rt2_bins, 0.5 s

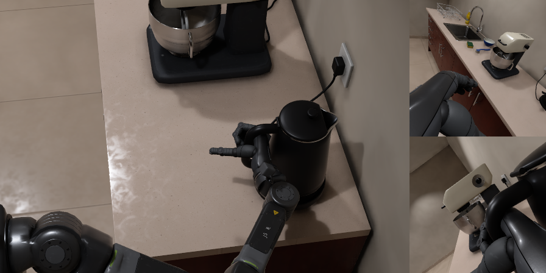R 354 -605 187, 65 74 -16, 76 -61 24, 30, tips 15 -12 123, 19 32 78, 5 34 71, -8 28 71, -15 26 76. L 388 23 384, -21 -77 -60, -97 24 2, 96, tips 15 12 123, 21 -106 124, 4 -106 125, -13 -107 122, -28 -104 102. Camera -610 -364 1445, 60 -12 -79, -15 -99 3

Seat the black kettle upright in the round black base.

0 129 128 127 124 129 128 169 128 128 128 128 130 124 128 128 128 128 128 128 129 129 126 128 128 128 128 128 128 0 128 128 128 128 128 128 128 128 128 128 128 128 128 128 128
